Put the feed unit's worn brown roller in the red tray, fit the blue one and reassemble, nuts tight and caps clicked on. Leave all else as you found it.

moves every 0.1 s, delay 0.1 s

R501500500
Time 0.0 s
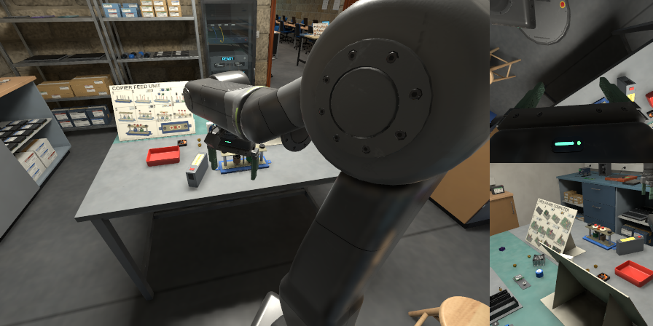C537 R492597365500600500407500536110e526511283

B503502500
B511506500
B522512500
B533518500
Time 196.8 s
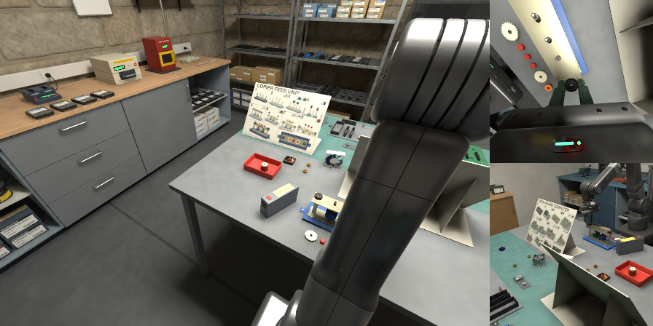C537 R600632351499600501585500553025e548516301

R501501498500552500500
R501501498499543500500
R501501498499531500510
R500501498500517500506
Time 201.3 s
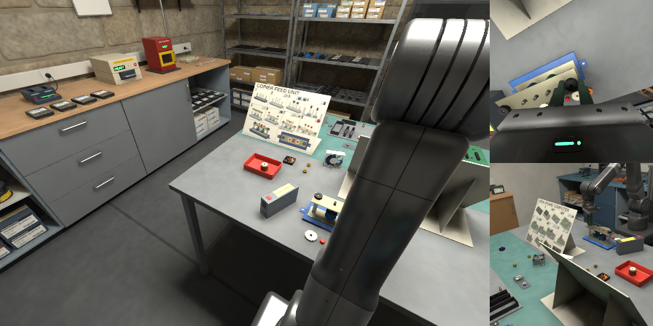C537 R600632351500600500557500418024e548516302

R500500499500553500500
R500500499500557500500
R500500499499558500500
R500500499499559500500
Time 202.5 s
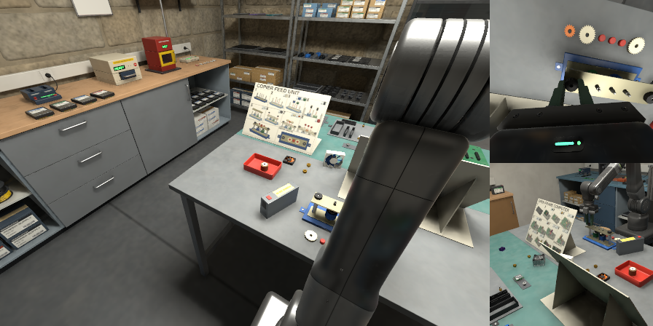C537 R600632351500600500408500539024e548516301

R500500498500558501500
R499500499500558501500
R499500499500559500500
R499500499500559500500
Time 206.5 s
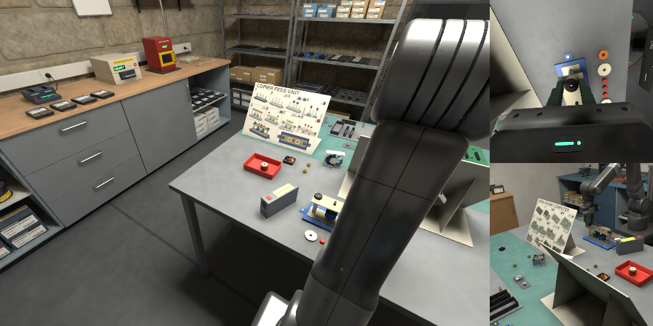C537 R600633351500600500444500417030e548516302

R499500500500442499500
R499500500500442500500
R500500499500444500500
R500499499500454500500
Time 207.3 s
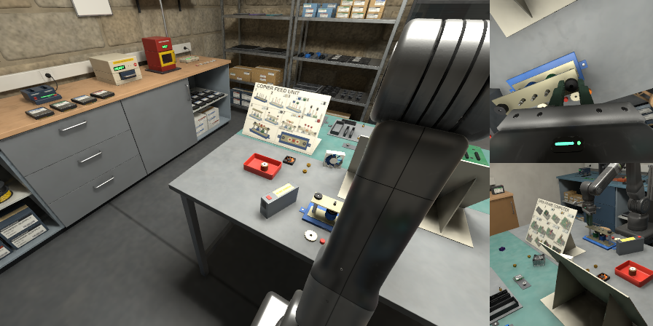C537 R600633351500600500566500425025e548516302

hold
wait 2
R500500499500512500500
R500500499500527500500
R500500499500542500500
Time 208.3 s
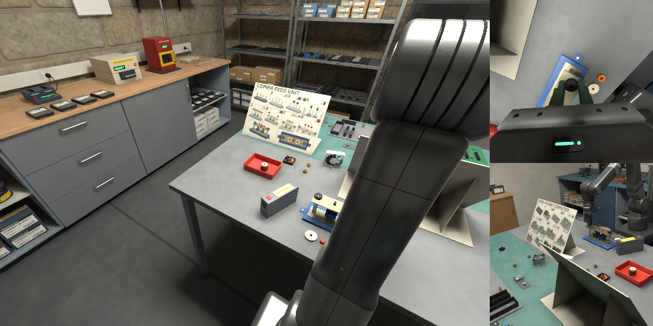C537 R600633351500600500493500400024e548516302

R500500499500559500500
R500500499500558500500
R500500499500558500500
R500500499500559500500
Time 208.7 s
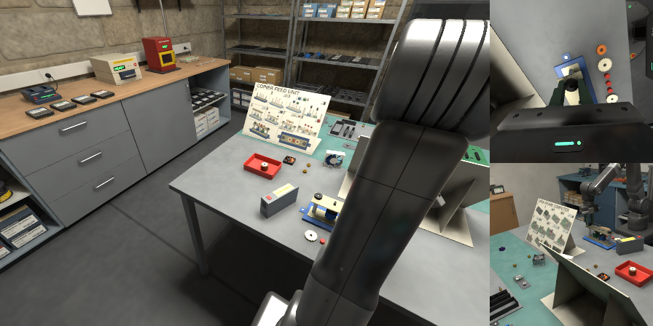C537 R600633351500600500418500443024e548516302

R500500499500559500500
R500500499500559500500
R500500499500558500500
R500500499500558500500
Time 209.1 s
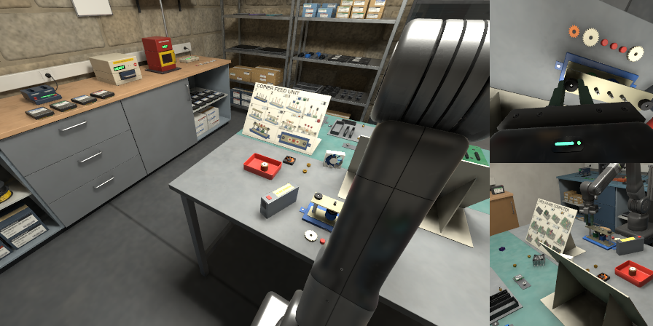C537 R600633351500600500404500528024e548516302

R500500499500559500500
R500500499500559500500
R500500499500558500500
R500500499500558500500
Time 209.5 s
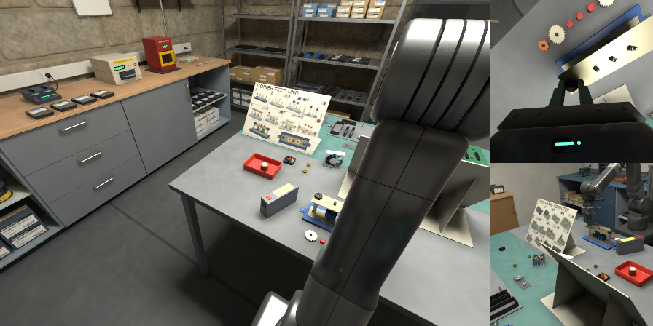C537 R600633351500600500461500592024e548516302

R500500499500559500500
R500500499500559500500
R500500499500558500500
R500500499500558500500
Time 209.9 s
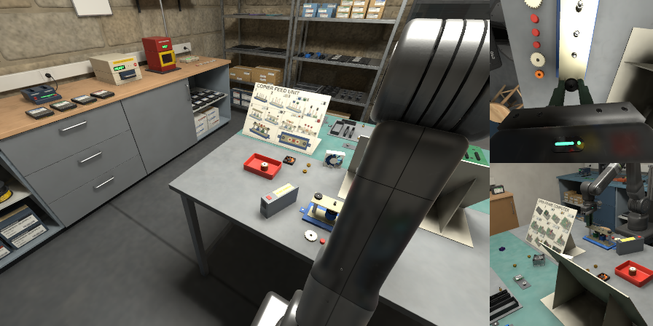C537 R600633351500600500547500588024e548516302

R500500499500559500500
R500500499500559500500
R500500499500557500500
R500500499500546500500
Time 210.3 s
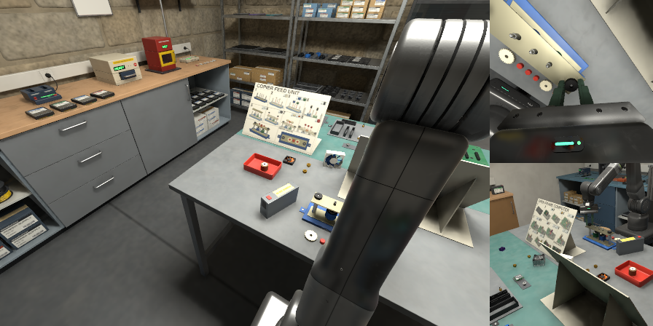C537 R600633351500600500598500519024e548516302

R500500499500533500510
R500500499500518500506
hold
hold
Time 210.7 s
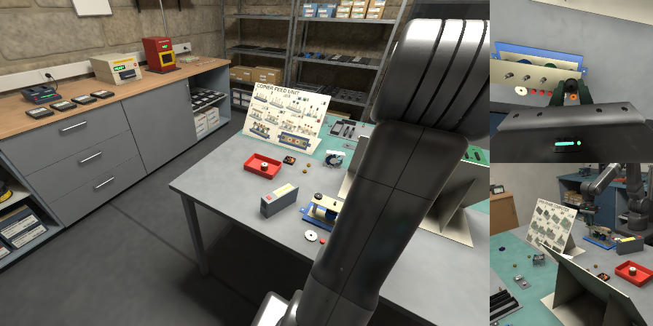C537 R600633351500600500595500467024e548516302

hold
hold
R499499499500498500500
R499499499500488500500
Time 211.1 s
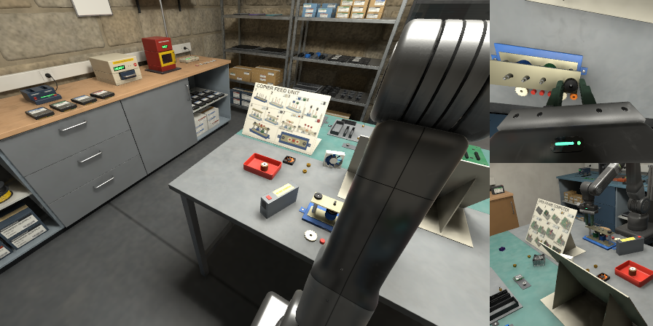C537 R600633351500600500594500467030e548516302

R500499500500475500500
R500500500500459500500
R499500499500448500500
R499499499500443500500
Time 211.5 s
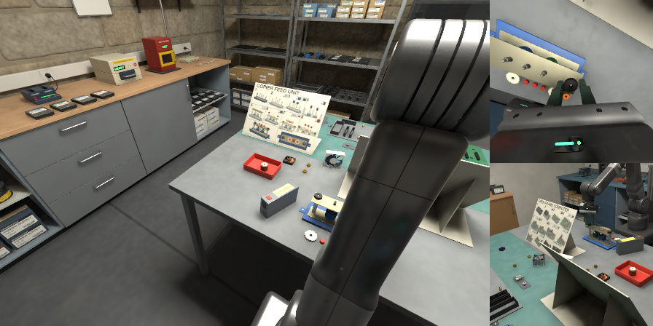C537 R600633351500600500600500504030e548516302

R500499500500442501500
R500500500500442501500
R500500499500441500500
R499499499500441500500
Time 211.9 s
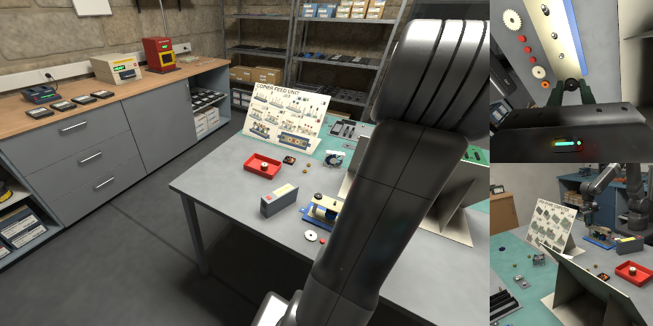C537 R600633351500600500561500579030e548516302

R499499500500442500500
R500500500500442500500
R500500499500442500500
R499500499500442500500
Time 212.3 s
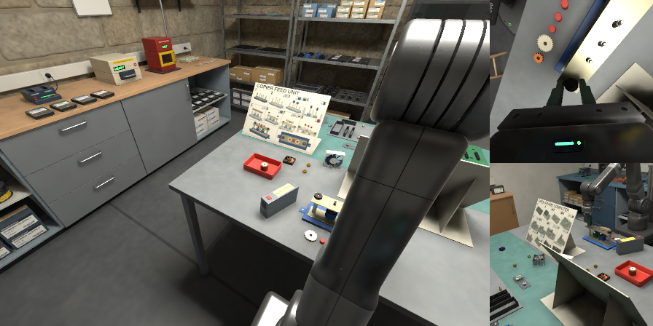C537 R600633351500600500477500597030e548516302

R499499499500442500500
R500499500500442500500
R500499500500442500500
R500500499500442500500
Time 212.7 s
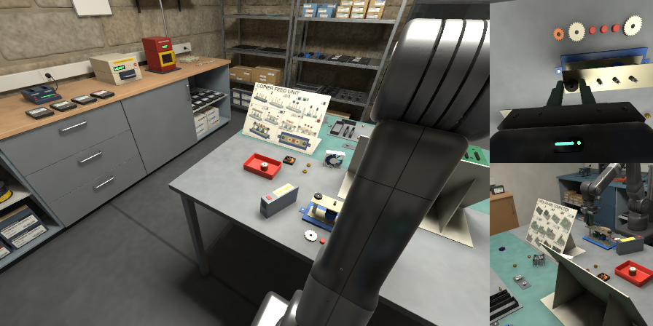C537 R600633351500600500410500544030e548516302

R499500499500441500500
R499500499500441500500
R500499500500442500500
R500499500500442500500
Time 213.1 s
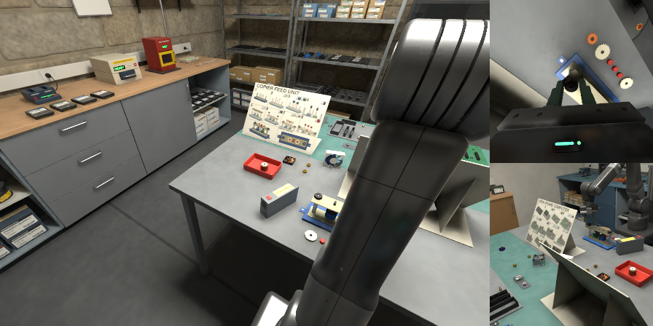C537 R600633351500600500409500458030e548516302

R499500499500442500500
R499500499500442500500
R500499500500442500500
R500499500500442500500
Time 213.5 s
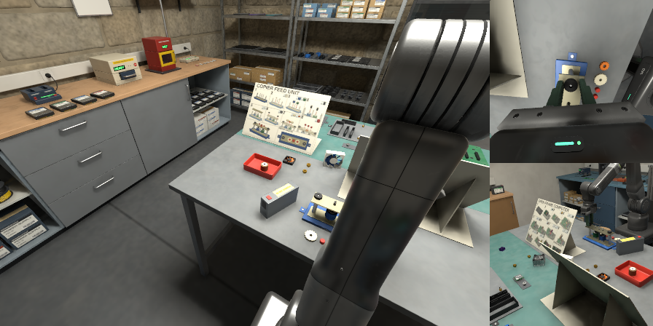C537 R600633351500600500475500403030e548516302

R500500499501444500500
R499500499501454500500
R499499499500466500469
R500499500500480500500
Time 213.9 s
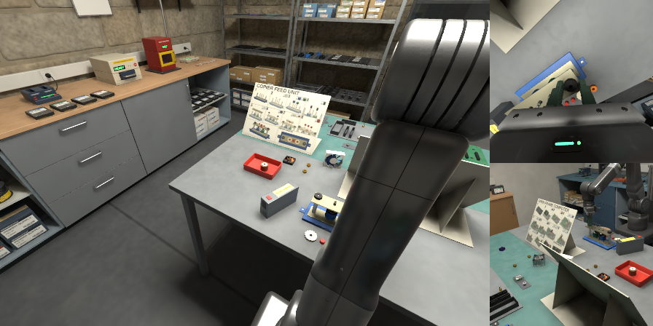C537 R600633351500600500552500415030e548516302

R500500500500491500500
hold
hold
hold
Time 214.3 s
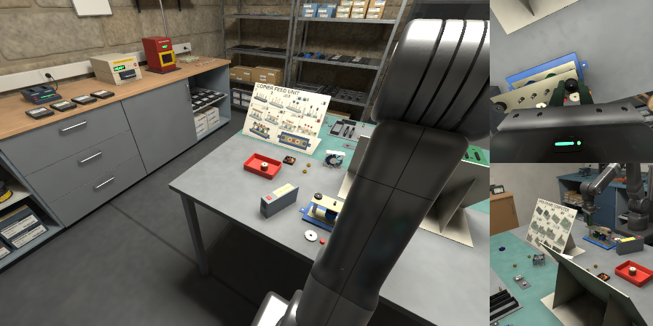C537 R600633351500600500568500427025e548516302

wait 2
R500499499500512500500
R500499499500527500500
R500500499500541500500
R500500499500552500500
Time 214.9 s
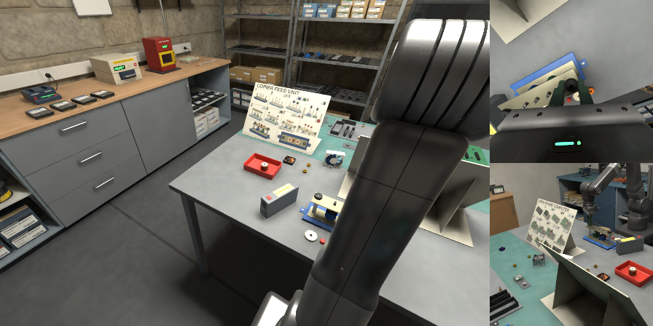C537 R600633351500600500552500415024e548516302

R500500499500558500500
R500500499499559500500
R500500499499559500500
R500500499500559500500
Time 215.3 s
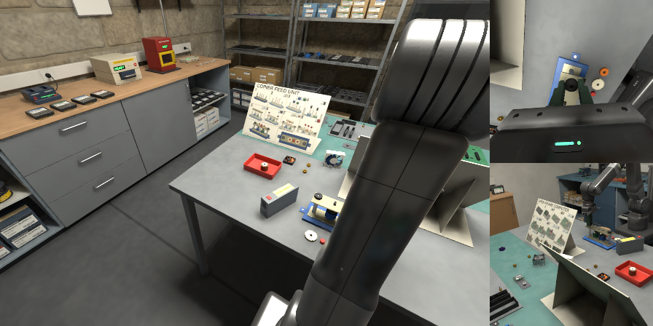C537 R600633351500600500471500404024e548516302

R500500499500559500500
R500500499499558500500
R500500499499558500500
R500500499500559500500
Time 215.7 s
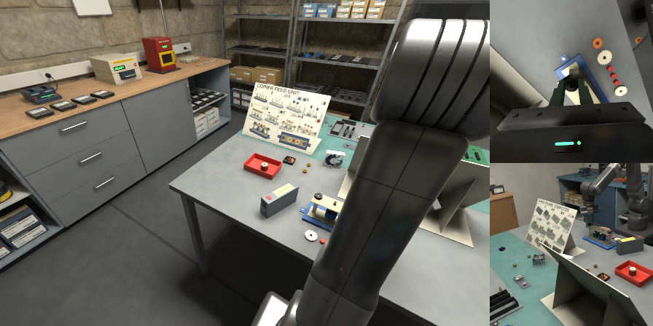C537 R600633351500600500408500462024e548516302

R500500499500559500500
R500500499500559500500
R500500499500559500500
R500500499500559500500
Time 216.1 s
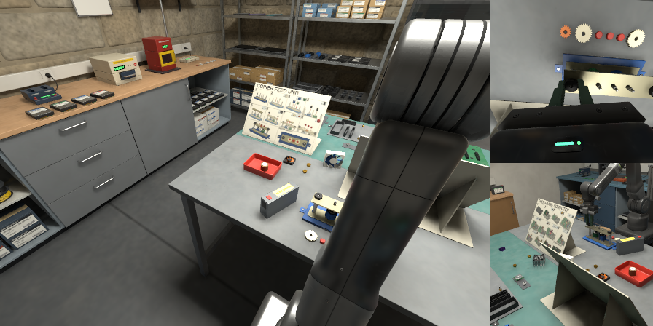C537 R600633351500600500412500548024e548516302

R500500499500558500500
R500500499500558500500
R500500499500559500500
R500500499500559500500
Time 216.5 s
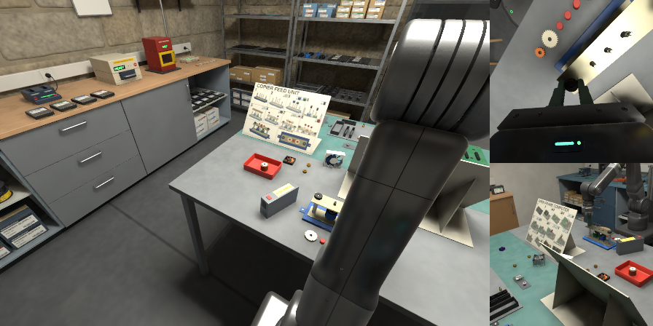C537 R600633351500600500482500598024e548516302

R500500499500559500500
R500500499500559500500
R500500499500559500500
R500500499500559500500
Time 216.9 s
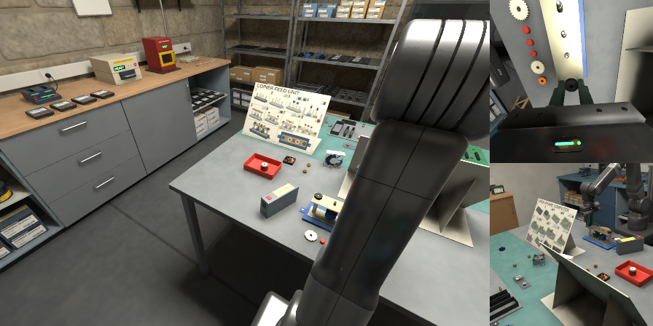C537 R600633351500600500566500575024e548516302

R500500499500559500500
R500500499500556500500
R500500499500546500500
R500500499500533500510
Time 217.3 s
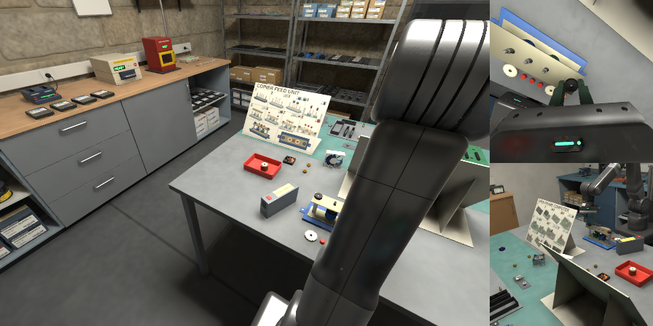C537 R600633351500600500600500497024e548516302

R500499499500518500506
hold
hold
R499500499500498500500
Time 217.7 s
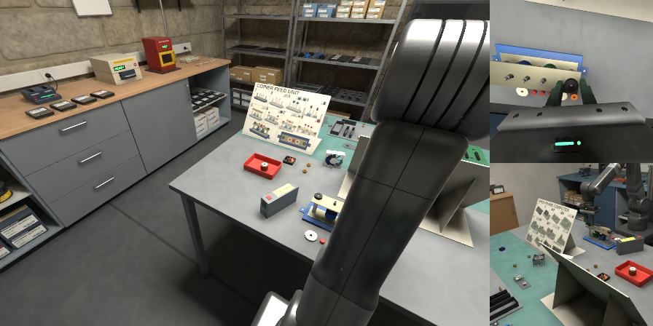C537 R600633351500600500594500466034e548516302

R499500499500488500500
R500500500500475500500
R500499500500460500500
R499499499500448500500
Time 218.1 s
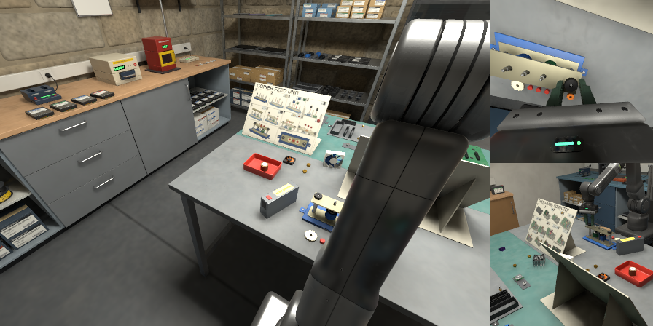C537 R600633351500600500599500485030e548516302

R499499499500443500500
R500500500500442500500
R500500500500442500500
R500500499501442500500
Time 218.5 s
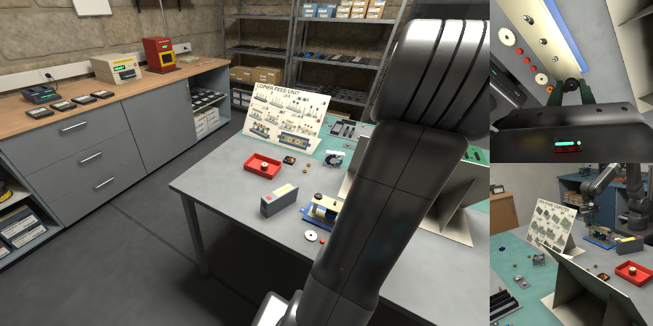C537 R600633351500600500578500563030e548516302

R499499499500442500500
R499499499500442500500
R499500500500442500500
R500500500500442500500
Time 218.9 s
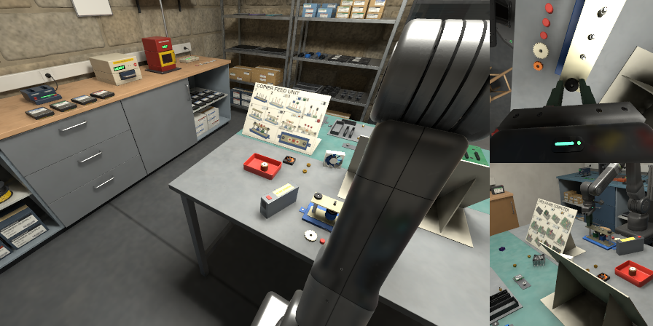C537 R600633351500600500501500600030e548516302

R500499499500442500500
R500499499500442500500
R499500499500442500500
R499500500500442500500
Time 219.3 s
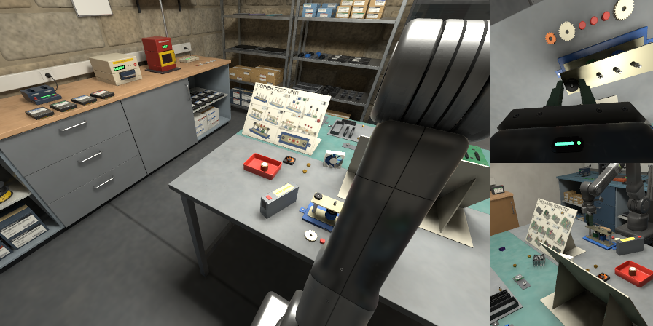C537 R600633351500600500423500564030e548516302

R500499500500442500500
R500499500500442500500
R500500499500442500500
R499500499500442500500
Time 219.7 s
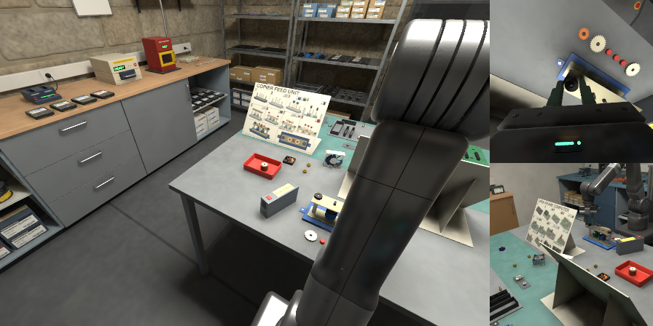C537 R600633351500600500402500482030e548516302

R499500499500442500500
R500499500500442499500
R500499500501442500500
R499499499500444500500
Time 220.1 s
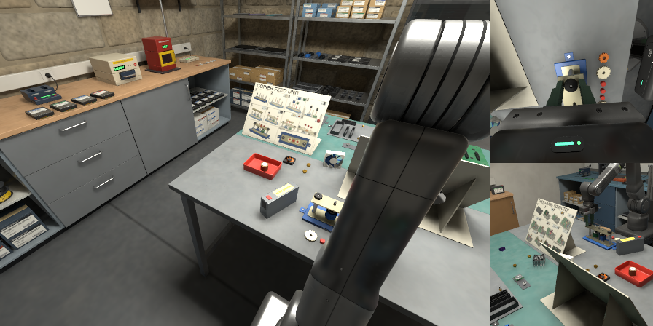C537 R600633351500600500452500412030e548516302

R500500499500455500500
R500500500500467500469
R500500500500481500500
R499499499500491500500
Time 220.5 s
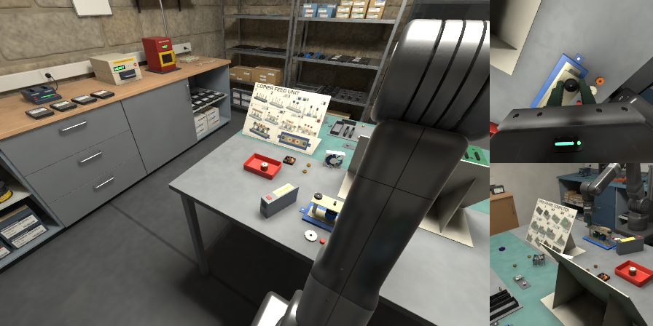C537 R600633351500600500519500402030e548516302

hold
hold
hold
hold
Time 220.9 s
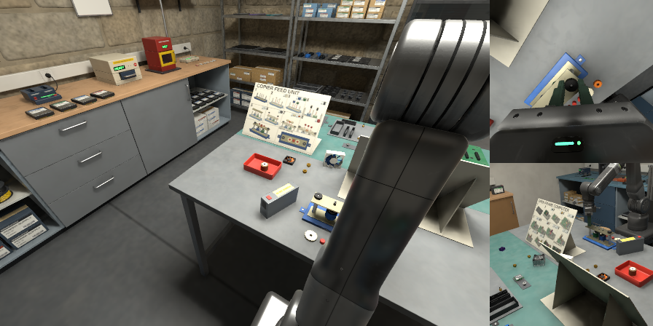C537 R600633351500600500526500404025e548516302

hold
R500500499500511500500
R500500499500524500500
R500500499500538500500
R500500499500548500500
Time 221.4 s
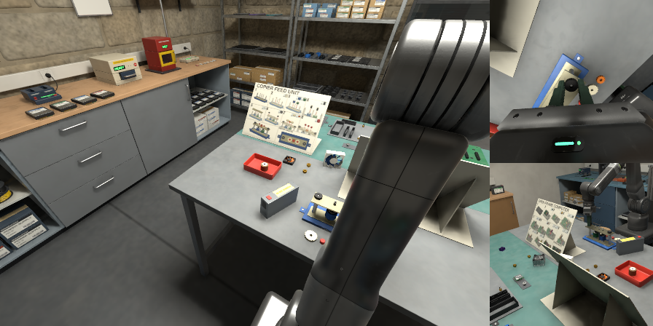C537 R600633351500600500502500400025e548516302

R500500499500553500500
R500500499500554500500
R500500499500553500500
R500500499500553500500
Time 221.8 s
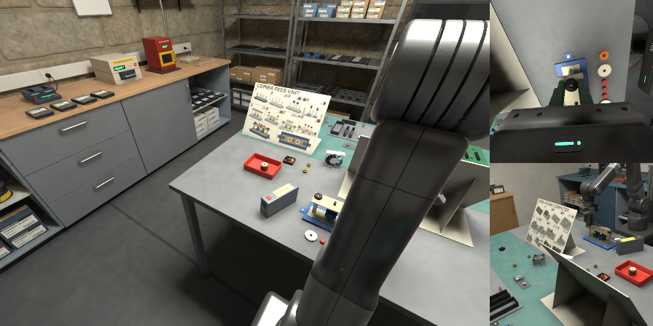C537 R600633351500600500430500429025e548516302

R500500499500554500500
R500500499500554500500
R500500499500553500500
R500500499500553500500
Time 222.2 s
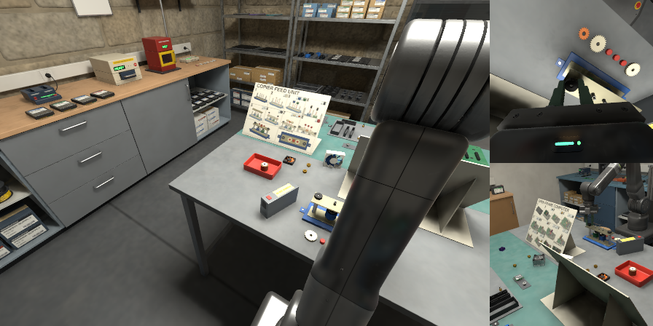C537 R600633351500600500400500502025e548516302

R500500499500553500500
R500500499500554500500
R500500499500554500500
R500500499500551500500
